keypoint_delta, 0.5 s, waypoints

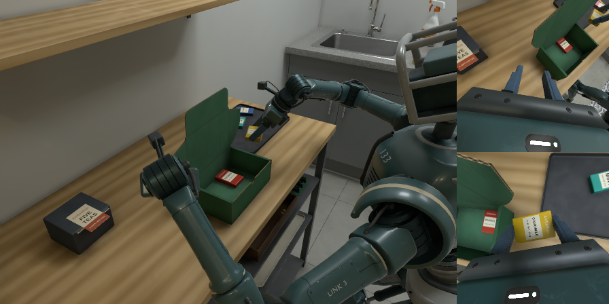R 89 571 987, -58 80 12, 21 1 98, 77. L -122 488 592, -9 69 72, 99 -1 13, 40. Base. Camera 1558, 0 55 83, 100 0 0

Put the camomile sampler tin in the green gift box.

R409495314493499554533500519 L500500500 B500500500
